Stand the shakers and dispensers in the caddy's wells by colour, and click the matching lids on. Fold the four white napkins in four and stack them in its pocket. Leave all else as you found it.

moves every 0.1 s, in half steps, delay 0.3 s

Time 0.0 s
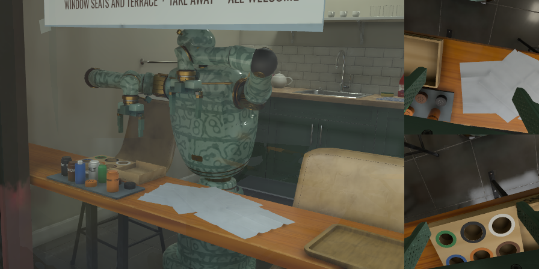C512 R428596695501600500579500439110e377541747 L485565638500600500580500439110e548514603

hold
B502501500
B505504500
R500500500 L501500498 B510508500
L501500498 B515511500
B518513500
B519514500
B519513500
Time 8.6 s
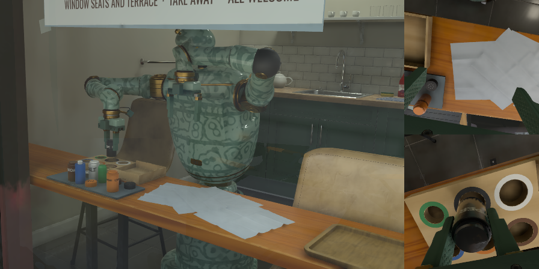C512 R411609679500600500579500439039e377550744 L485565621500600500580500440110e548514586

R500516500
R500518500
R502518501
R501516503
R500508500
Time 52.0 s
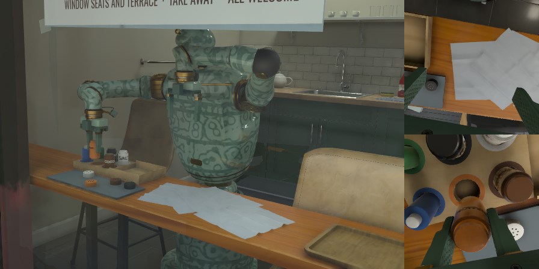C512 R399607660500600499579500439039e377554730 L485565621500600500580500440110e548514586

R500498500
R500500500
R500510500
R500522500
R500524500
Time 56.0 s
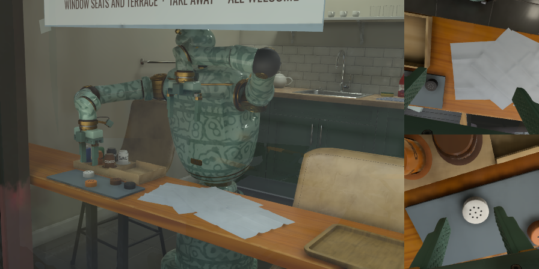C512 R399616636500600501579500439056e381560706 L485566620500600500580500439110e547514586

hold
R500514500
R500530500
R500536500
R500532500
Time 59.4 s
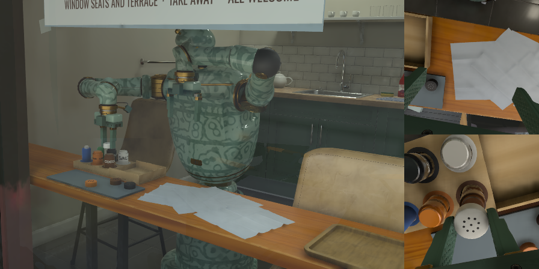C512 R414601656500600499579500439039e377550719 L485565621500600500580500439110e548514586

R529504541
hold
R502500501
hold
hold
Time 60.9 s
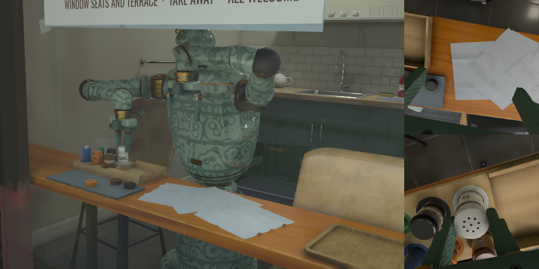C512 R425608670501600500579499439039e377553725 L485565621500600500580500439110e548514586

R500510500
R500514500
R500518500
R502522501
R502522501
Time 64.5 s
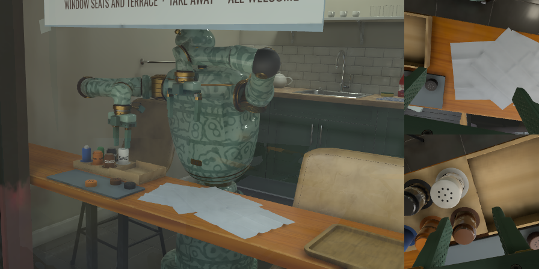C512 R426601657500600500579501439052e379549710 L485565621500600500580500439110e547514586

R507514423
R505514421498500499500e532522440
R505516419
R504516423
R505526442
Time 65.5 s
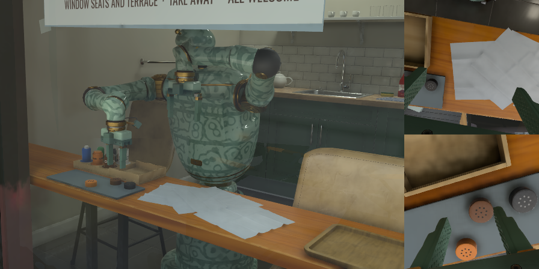C512 R428611620500600500579500439055e393557684 L485565621500600500580500439110e547514586

hold
hold
R500514500
R500530500
R502536501
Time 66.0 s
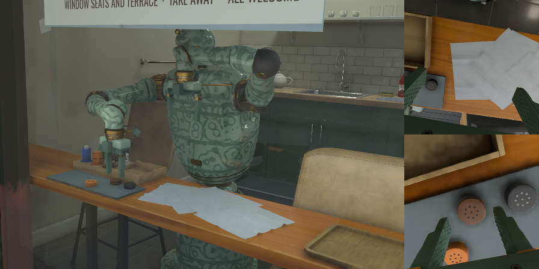C512 R428616616500600500579500439055e395561681 L485565621500600500580500439110e547514586

R502532501
R501520503
R499506502
hold
R500498500500500500460
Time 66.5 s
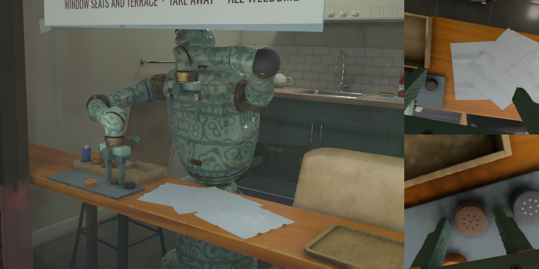C512 R428623615500600500579500439055e396565681 L485565621500600500580500439110e548514586

R500498500500500500460
R502500501500500500460
R502500501500500500490
R502498501500500500490
R500498500500500500490
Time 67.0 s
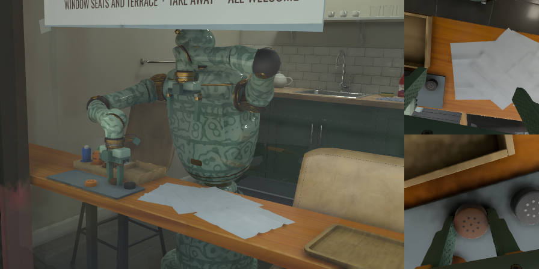C512 R428624615500600500579500439039e396566681 L485565621500600500580500439110e548514586

R499500502
hold
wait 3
R502464501
R501430503
R496428514
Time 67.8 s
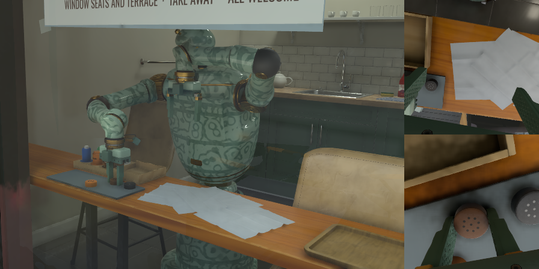C512 R428624616500600500579500439039e396566682 L485565621500600500580500439110e548514586

R493446526
R488454532500500500500e478476524
R488458535
R486468546
R480478556
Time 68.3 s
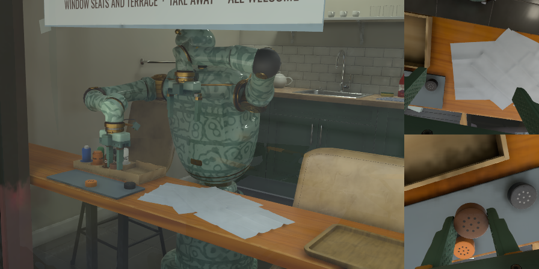C512 R426609620500600499579500439039e392556685 L485565620500600500580500439110e548514586

R478484559
R480486560
R479486562
R479488562
R480494560
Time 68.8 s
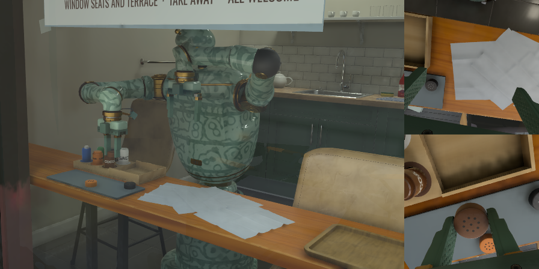C512 R422603633500600499579499439039e385552694 L485565621500600500580500439110e548514586

R480500560502500501500
R481504559
R481504554e488510554
R489502533
R497500512
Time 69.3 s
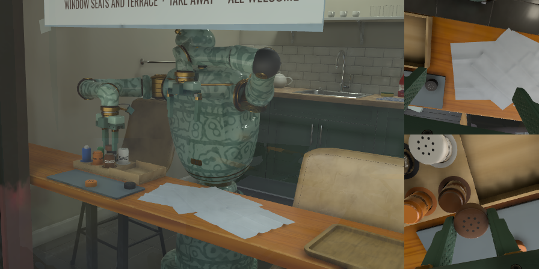C512 R416601649500600500579500439039e379550710 L485565621500600500580500439110e548514586

hold
hold
R500508500
R500514500
R501518498
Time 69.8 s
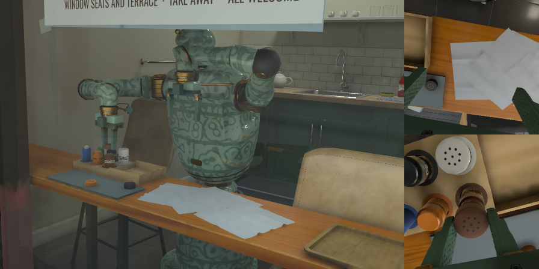C512 R414602655500600500579500439039e377551718 L485565620500600500580500440110e548514586

R503516499
R502514501
R501512503
R499510502
R500510500
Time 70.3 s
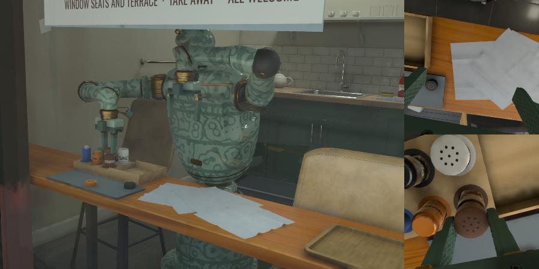C512 R414606654500600500579500439039e378554717 L485565621500600500580500439110e548514586

R500510500
R502510501
R502510501
R502514501
R501518503
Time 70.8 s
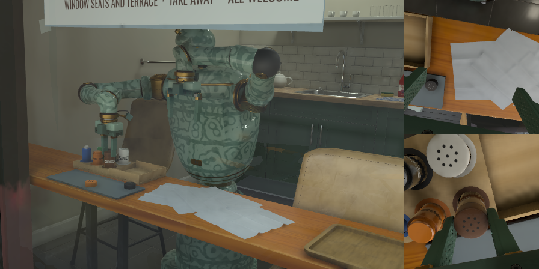C512 R414609654500600500579500439039e378556718 L485565621500600500580500439110e548514586

R501520503
R501522503
hold
R501520503
hold
R501518503
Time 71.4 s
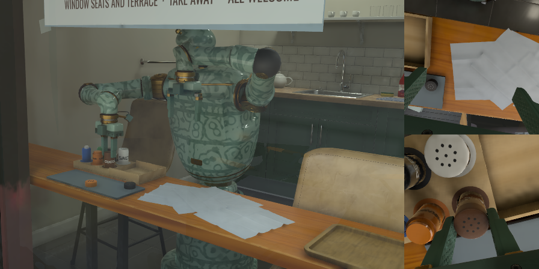C512 R414610654500600499579500439039e378556718 L485565621500600500580500439110e547514586

R501508503
R501496503
R501490503
R502484501
R502488501
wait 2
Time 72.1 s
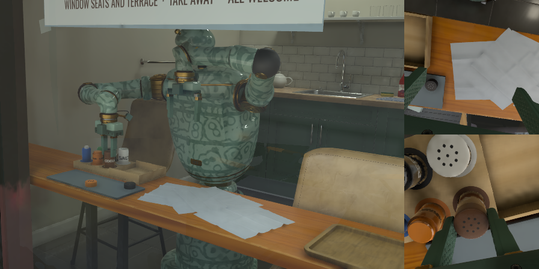C512 R414609655500600500579500439039e378556718 L485565620500600500580500440110e547514586

R502506501
R502512501500500500513
R500510500
hold
hold
R502494501
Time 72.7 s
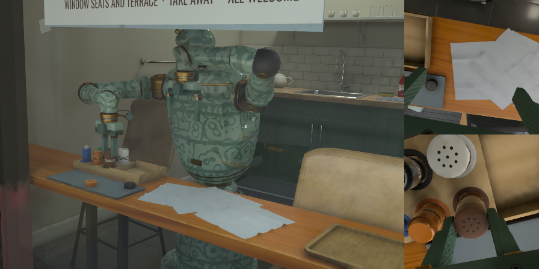C512 R415609655500600500579500439043e378556718 L485565621500600500580500439110e548514586

R502470501
R502448501
R502460501
hold
R500500500500500500500
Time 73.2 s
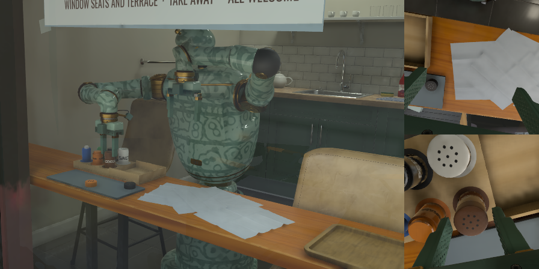C512 R414605654500600500579500439052e377552718 L485565621500600500580500439110e547514586

R500500500
R499498497
R498498480
R496498460
R493498449
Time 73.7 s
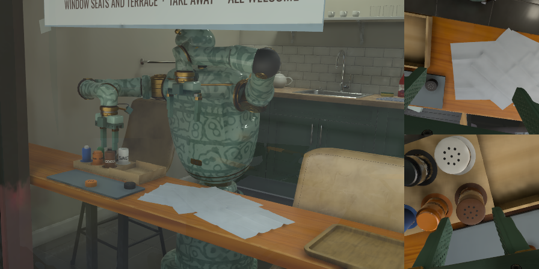C512 R414602654500600500579500439052e377551717 L485565621500600500580500439110e548514586

R493498446
R491506434
R489516418498500499503e525524436
R489522409
R489524409499500502503
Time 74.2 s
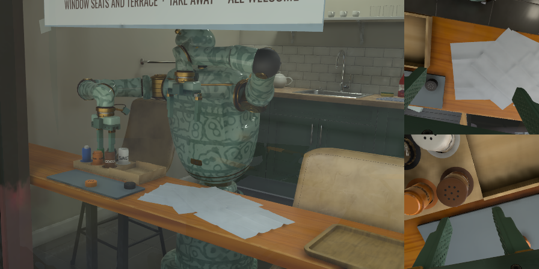C512 R413602644500600500579500439052e379551709 L485565621500600500580500440110e547514586

R488522411499500502500
R489526414
R490542424
R493556442497500501500
R498540468
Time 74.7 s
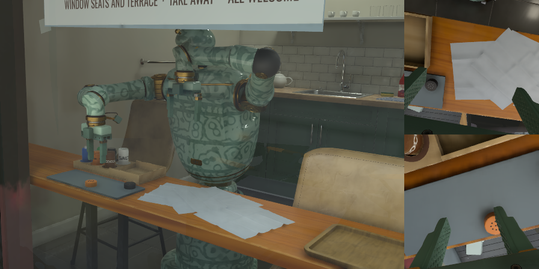C512 R410608618500600501579500439056e391557686 L485565621500600500580500439110e547514586

R499512490
R500500500
hold
R500500500
hold
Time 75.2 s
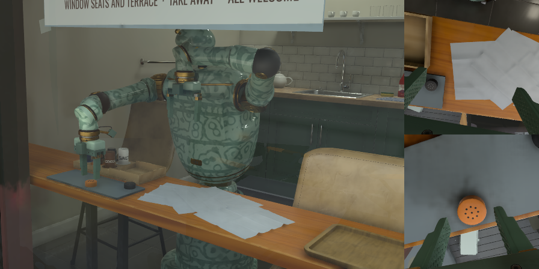C512 R408616607500600500579500439056e397561679 L485565620500600500580500439110e547514586

R500506500
R500522500
R502532501
R502536501
R500526500
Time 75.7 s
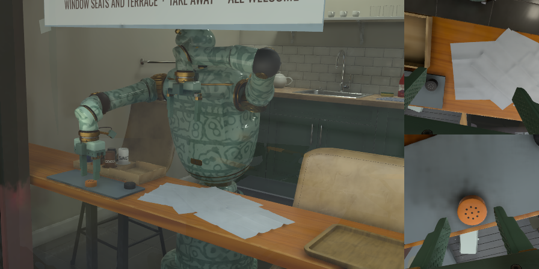C512 R408618607500600500579500439056e397562680 L485565621500600500580500439110e548514586

R500512500
R502502501
R502500501
R502500501500500500460
R502500501500500500460
R502500501500500500460
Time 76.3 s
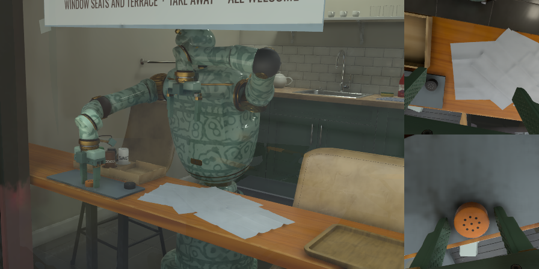C512 R408624607500600500579500439056e398566680 L485565621500600500580500439110e548514586

R499500502500500500490
R499500502500500500490
R499500502500500500490
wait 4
R500466500
R501432503
R500430516
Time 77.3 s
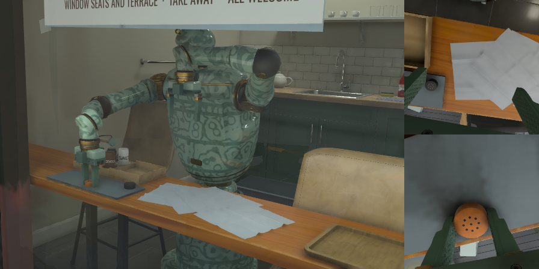C512 R408624607500600499579500439039e398566680 L485565621500600500580500440110e548514586

R496450530
R492458537
R491460541
R491468558
R490480574
